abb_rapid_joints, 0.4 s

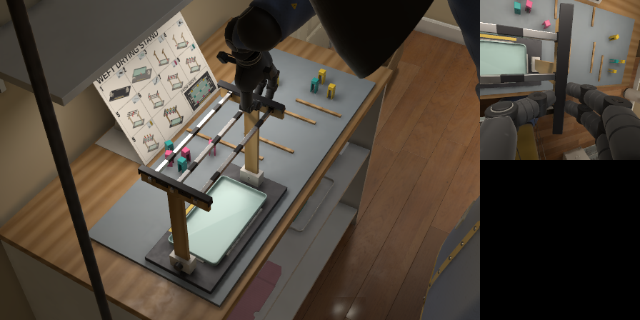R joints 147 13 -135 108 -76 41 -104, 683 -182 345, -1 -38 -93, -11 -92 38, 10, tips 0 -17 176, 15 16 178, -15 16 178. Torso joints 627. Base. Camera 248 908 1318, 29 -64 -71, -91 -41 0
MoveAbsJ [147.4,13.3,-135.5,108.4,-76.3,40.7,-104.4], vmax, fine, tool0;
g_MoveTo 10.5;
Set_thumb [0.0,-17.1,175.9];
Set_index [15.2,16.1,177.9];
Set_middle [-15.2,15.8,178.1];
Set_torso [627.4];
Set_base [0.0,0.0,0.0];

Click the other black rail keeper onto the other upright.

MoveAbsJ [147.3,13.6,-136.3,107.9,-76.8,41.7,-106.3], vmax, fine, tool0;
g_MoveTo 0.0;
Set_thumb [0.0,6.2,164.7];
Set_index [15.2,-3.4,169.4];
Set_middle [-15.2,-4.2,169.1];
